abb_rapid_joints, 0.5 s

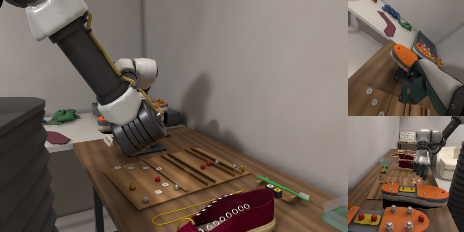R joints 6 30 112 39 -74 -8, 469 -315 154, 5 2 -100, 94 34 5, 20, tips 16 22 106, 17 70 108, 6 43 74, -10 40 66, -21 39 59. Torso joints 419. Base. Camera -530 -368 418, 97 -10 -24, -10 -99 -1
MoveAbsJ [5.7,30.5,111.8,39.1,-74.3,-7.8], vmax, fine, tool0;
g_MoveTo 20.3;
Set_thumb [16.3,21.6,106.4];
Set_index [16.8,70.3,107.6];
Set_middle [6.3,43.5,74.5];
Set_ring [-10.4,40.3,66.1];
Set_little [-20.9,39.1,59.4];
Set_torso [419.4];
Set_base [0.0,0.0,0.0];

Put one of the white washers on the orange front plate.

MoveAbsJ [-5.3,17.5,110.9,24.7,-67.6,-10.6], vmax, fine, tool0;
g_MoveTo 16.5;
Set_thumb [17.3,24.7,106.3];
Set_index [16.9,69.0,107.6];
Set_middle [6.1,43.5,73.7];
Set_ring [-9.5,40.3,65.7];
Set_little [-20.7,39.1,59.4];
Set_base [-0.1,-0.1,0.0];
